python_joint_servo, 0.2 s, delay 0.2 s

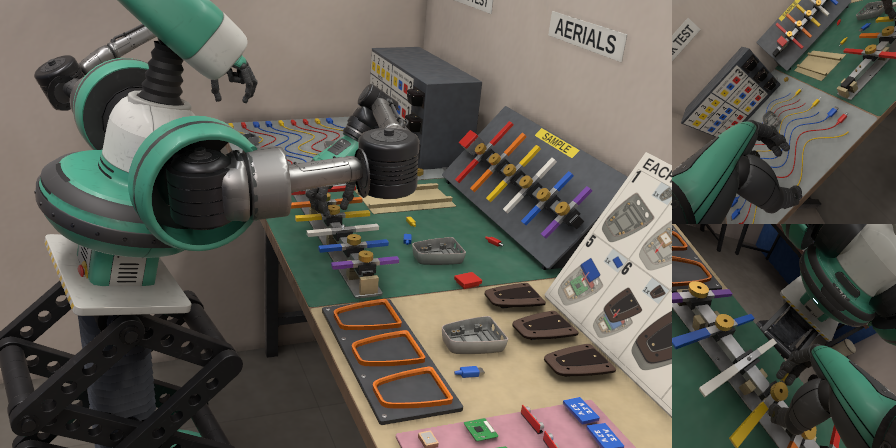R joints 106 13 -91 80 126 -108 -115, 419 6 74, -2 2 -100, -99 -12 1, 34, tips 15 22 124, 24 71 125, 6 71 125, -10 40 66, -22 39 59. L joints 119 109 -82 105 108 -80 -27, 399 500 172, 0 1 -100, -90 43 0, 50, tips 15 -14 125, 24 -79 125, 7 -80 125, -10 -40 66, -21 -39 59. Torso joints 164. Base. Camera -244 -1181 670, 45 79 -42, 88 -48 4
right.servo_j([1.841, 0.231, -1.580, 1.392, 2.205, -1.879, -2.011])
right.gripper.move(0.034)
right.move_thumb(0.015, 0.022, 0.124)
right.move_index(0.024, 0.071, 0.125)
right.move_middle(0.006, 0.071, 0.125)
right.move_ring(-0.010, 0.040, 0.066)
right.move_little(-0.022, 0.039, 0.059)
left.servo_j([2.072, 1.894, -1.436, 1.832, 1.884, -1.399, -0.476])
left.gripper.move(0.050)
left.move_thumb(0.015, -0.014, 0.125)
left.move_index(0.024, -0.079, 0.125)
left.move_middle(0.007, -0.080, 0.125)
left.move_ring(-0.010, -0.040, 0.066)
left.move_little(-0.021, -0.039, 0.059)
torso.move(0.164)
base.move(0.000, 0.000, 0.000)

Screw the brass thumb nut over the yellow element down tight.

right.servo_j([1.979, 0.116, -1.742, 1.366, 2.206, -1.952, -2.382])
right.move_little(-0.021, 0.039, 0.059)
left.servo_j([2.074, 1.892, -1.433, 1.829, 1.885, -1.402, -0.474])
left.move_little(-0.021, -0.039, 0.060)
